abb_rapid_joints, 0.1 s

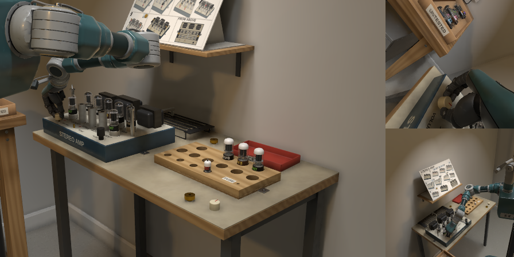R joints 76 9 -101 94 44 -50 26, 495 197 883, 27 -10 -96, 33 94 0, 17, tips 15 30 124, 24 62 126, 7 62 125, -10 42 56, -20 38 54. Torso joints 727. Base. Camera -825 -877 1361, 87 38 -31, 40 -92 1
MoveAbsJ [76.3,9.0,-100.6,94.2,44.0,-49.7,26.1], vmax, fine, tool0;
g_MoveTo 17.3;
Set_thumb [15.2,29.7,124.2];
Set_index [23.7,62.1,125.5];
Set_middle [6.6,62.0,125.2];
Set_ring [-10.0,42.2,56.3];
Set_little [-20.2,37.8,53.6];
Set_torso [727.4];
Set_base [0.0,0.0,0.0];

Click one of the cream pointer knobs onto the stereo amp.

MoveAbsJ [76.3,9.1,-100.6,94.5,43.9,-49.8,26.2], vmax, fine, tool0;
g_MoveTo 2.5;
Set_thumb [18.0,56.7,113.5];
Set_index [20.9,47.2,120.1];
Set_middle [5.6,49.4,119.0];
Set_ring [-10.6,41.8,56.5];
Set_little [-19.3,37.8,53.9];
Set_base [0.0,-0.1,0.0];
